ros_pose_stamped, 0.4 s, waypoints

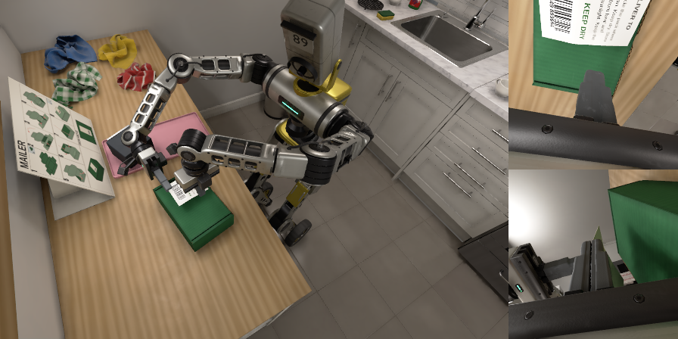R 574 -57 141, 3 99 -15, 0 -15 -99, 0. L 512 35 169, 0 1 -100, -100 2 0, 0. Base. Camera 700 410 864, -43 -39 -81, -75 66 7
right_pose: {position: {x: 0.5741, y: -0.0568, z: 0.1406}, orientation: {x: -0.759, y: 0.011, z: -0.009, w: 0.651}}
right_gripper: {position: 0.0000}
left_pose: {position: {x: 0.5123, y: 0.0347, z: 0.1686}, orientation: {x: -0.698, y: 0.716, z: 0.002, w: 0.003}}
left_gripper: {position: 0.0000}
base: {forward: 0.0000, left: 0.0000, turn_left: 0.000}

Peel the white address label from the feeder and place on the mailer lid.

right_pose: {position: {x: 0.5753, y: -0.0577, z: 0.1407}, orientation: {x: -0.759, y: 0.012, z: -0.011, w: 0.651}}
left_pose: {position: {x: 0.5124, y: 0.0349, z: 0.1685}, orientation: {x: -0.698, y: 0.716, z: 0.002, w: 0.003}}
